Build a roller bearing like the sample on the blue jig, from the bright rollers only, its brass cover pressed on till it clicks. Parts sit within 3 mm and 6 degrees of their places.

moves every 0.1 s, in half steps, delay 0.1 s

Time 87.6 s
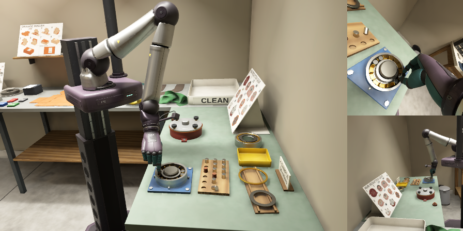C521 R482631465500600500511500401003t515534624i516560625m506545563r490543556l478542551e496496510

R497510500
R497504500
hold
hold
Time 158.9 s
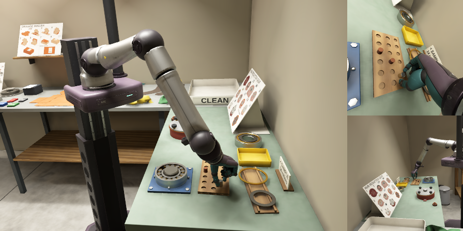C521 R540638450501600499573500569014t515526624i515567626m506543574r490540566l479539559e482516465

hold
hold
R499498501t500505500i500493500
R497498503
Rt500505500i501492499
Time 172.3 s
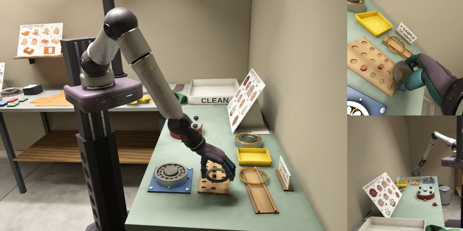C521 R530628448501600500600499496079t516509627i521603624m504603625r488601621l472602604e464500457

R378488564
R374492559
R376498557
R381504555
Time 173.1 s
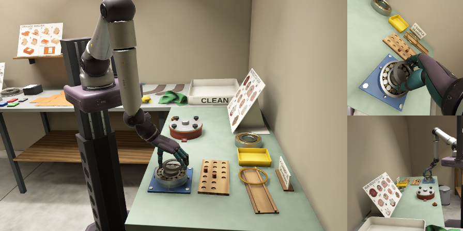C521 R493628466501600500600499496079t516509627i521603624m504603625r488601621l472602604e462489463

R490510504e504510496
Re503506497
hold
hold
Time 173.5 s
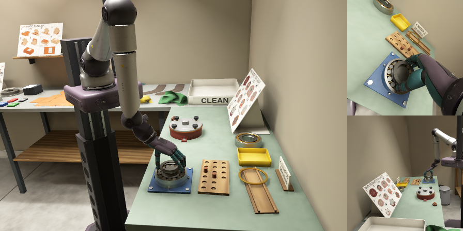C521 R491630467500600500600500496079t516509627i521603624m504603625r488601621l472602604e463491462

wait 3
R499498501
hold
hold
R500504500
R501510496
R501514496
R499516499
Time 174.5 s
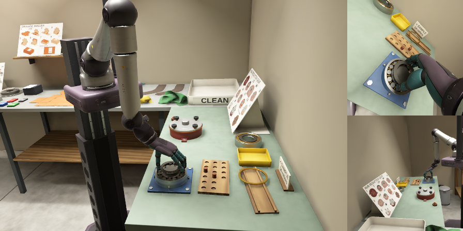C521 R492632467500600500600500496079t516509627i521603624m504603625r488601621l472602604e464492461

hold
hold
hold
R499500501t500505500i500497501m500498500
Rt500502500i500499500m500499500
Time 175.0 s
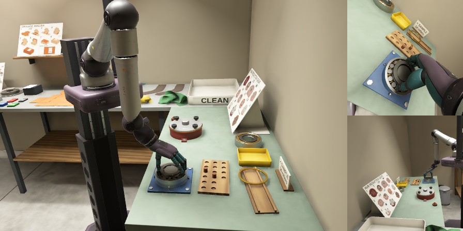C521 R491633467500600500600500496079t516509627i521603624m504603625r488601621l472602604e464494460

Rt500499500i500501500m500501500r500501500l500501500
Rt500497500i500503499m500504500r500504500l500503498
Rt500495500i500504499m500506499r500506500
Rt500478494i500513493m500514493r500513495l500515489
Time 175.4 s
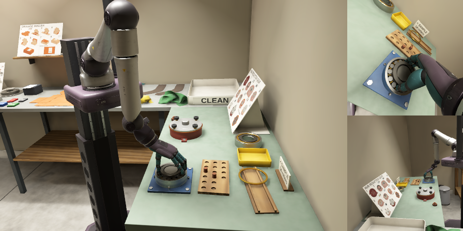C521 R492634467500600500600500496082t516507627i521605624m504604625r488603621l472602604e465494460

Rt498465487m500516491l499513491
R497500500t498460483i500507495m500519490r500509495
Rt499460480m500506497l500502498
R484500501500500503500t500461480m500498502
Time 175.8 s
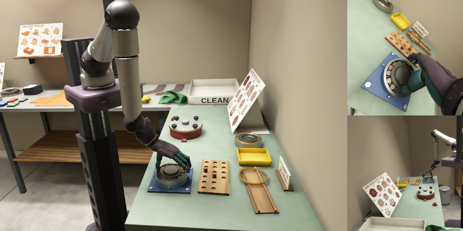C521 R494633466502600500600498497096t514498624i521617617m504622616r488617616l471614595e465494460

Rt502464478
Rt501502502
Rt500512509
hold
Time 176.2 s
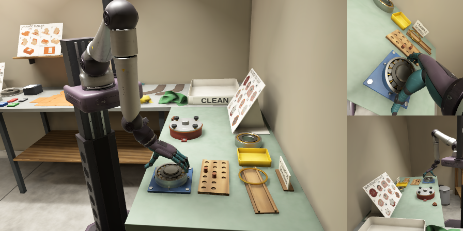C521 R491633466500600500600500496096t516464609i521617617m504618618r488618615l472614595e465494460

R499500501
Rt500503501
R499496501
R508476500
R524456502t500501500
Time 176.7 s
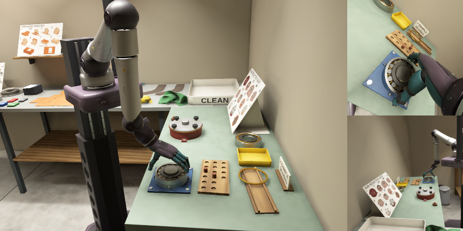C521 R492634467500600500600500497096t515476617i521617617m504618619r488618615l472614595e465494460

R558446505500500503500
R590452509
R620474508500500506500
R631496503
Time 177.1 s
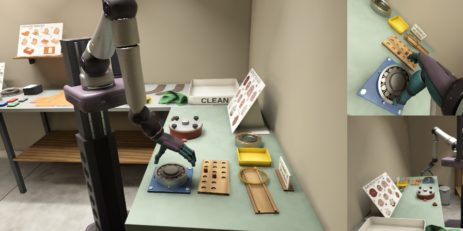C521 R500626467499600500600501497096t515477617i521617617m504618619r488618615l472614595e464487466

R636510499
R637516494
R636516493500500500500
R636518493
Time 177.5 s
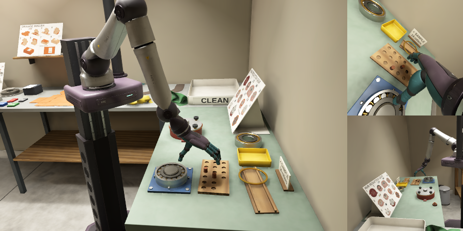C521 R524627467497600500600503496096t515477617i521617617m504618619r488618615l472614595e472490470

R633520490499500501500
R633522490
R632526489
R625530490500500500500
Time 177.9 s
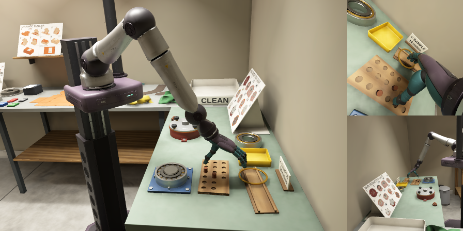C521 R548631466495600500600505497096t515477617i521617617m504618619r488618615l472614595e477502466

R598534491
R568532495
R537526498
R517516500
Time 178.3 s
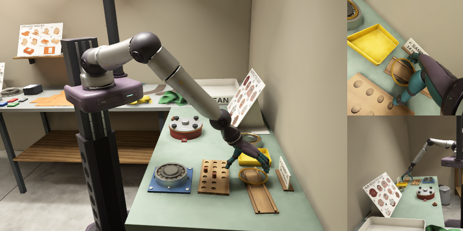C521 R567636465494600500600506497096t515477617i521617617m504618619r488618615l472614595e481519462

R503508500
hold
R497500500
hold
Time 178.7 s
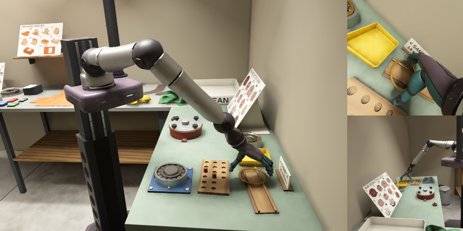C521 R569639465495600500600505497096t515477617i521617617m504618619r488618615l472614595e482523462

hold
hold
R497506500
R497514500
R497520500
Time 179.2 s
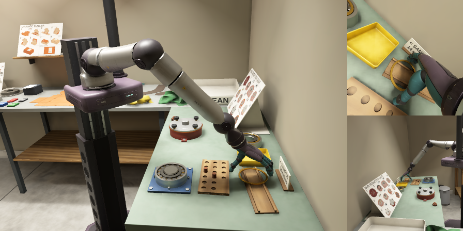C521 R569640464495600500600505497096t515477617i521617617m504618619r488618615l472614595e482523462

R499520501
hold
R497504500
R497500500
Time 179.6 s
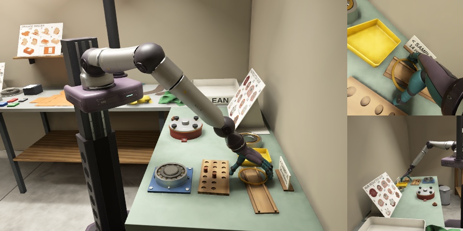C521 R569643465495600500600505497096t515477617i521617617m504618619r488618615l472614595e483526463

hold
hold
Rt498501501
Rt499506503
Rt499509504
